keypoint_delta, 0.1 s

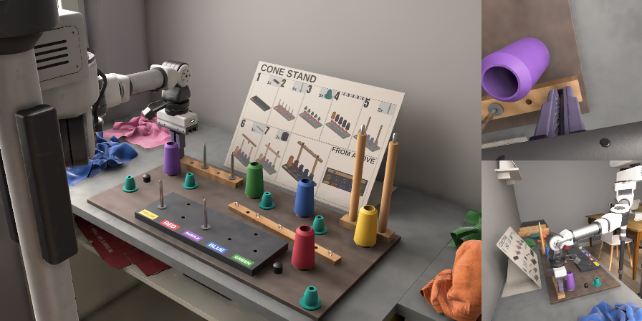R -166 639 1395, 0 100 0, -77 0 64, 7. Base. Camera 687, 0 43 90, 100 -1 0

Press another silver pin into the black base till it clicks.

R501482499494500504505500497 B500500500
